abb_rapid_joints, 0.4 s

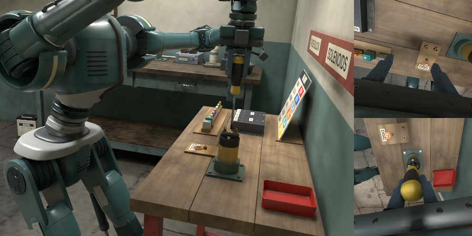R joints 128 -14 -115 57 -41 85 131, 451 118 283, 0 1 -100, 94 33 1, 29. L joints 92 66 -79 116 -83 102 -117, 392 290 182, -1 1 -100, 20 -98 -1, 78. Torso joints 406. Base. Camera 705 -766 428, -41 86 -30, 89 45 6
T_ROB_R: MoveAbsJ [127.7,-13.6,-115.2,57.0,-40.8,85.5,130.7], vmax, fine, tool0;
T_ROB_R: g_MoveTo 29.0;
T_ROB_L: MoveAbsJ [91.9,66.0,-78.8,116.3,-83.3,101.9,-117.2], vmax, fine, tool0;
T_ROB_L: g_MoveTo 77.7;
Set_torso [406.4];
Set_base [0.0,0.0,0.0];

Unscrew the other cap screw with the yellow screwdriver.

T_ROB_R: MoveAbsJ [127.0,-13.4,-115.3,57.9,-41.4,84.4,130.0], vmax, fine, tool0;
T_ROB_R: g_MoveTo 0.0;
Set_base [-0.3,0.1,0.0];
